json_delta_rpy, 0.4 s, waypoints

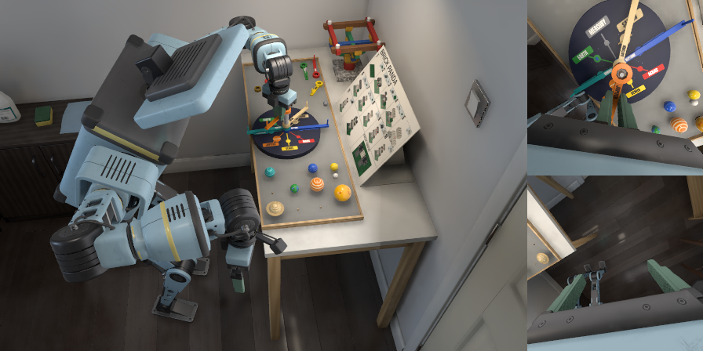R 445 -400 321, 0 0 -100, 0 -100 0, 110. L 413 289 135, 0 0 -100, 88 -48 -1, 11. Base. Camera 606 -919 1299, -13 62 -77, 98 18 -3

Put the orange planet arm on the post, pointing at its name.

{"left": {"position": {"x": 0.0, "y": 0.0, "z": -9.2}, "rotation": {"roll": 0.0, "pitch": -0.1, "yaw": 0.0}, "grip": 0.07}, "base": {"forward": 0.0, "left": 0.2, "turn_left": 0.0}}
